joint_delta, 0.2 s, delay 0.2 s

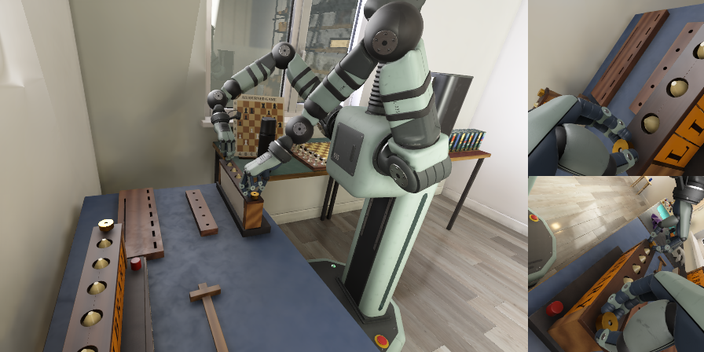R joints 145 27 3 99 -20 -57 -97, 452 -209 127, 0 1 -100, -21 98 1, 14, tips 10 26 104, 20 51 105, 5 54 105, -9 34 50. L joints 151 6 53 133 51 3 31, 409 57 129, 0 0 -100, -100 -6 0, 11, tips 13 -27 103, 20 -48 104, 6 -54 105, -9 -37 47. Torso joints 504. Base. Camera 562 669 463, -25 -88 -41, -97 23 10

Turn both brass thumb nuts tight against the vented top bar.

R554533497579566633595486t508524490i498491496m499487495r500501499 L499505495503501502494489t493480491i500502499m499513494r500500500 B500500500
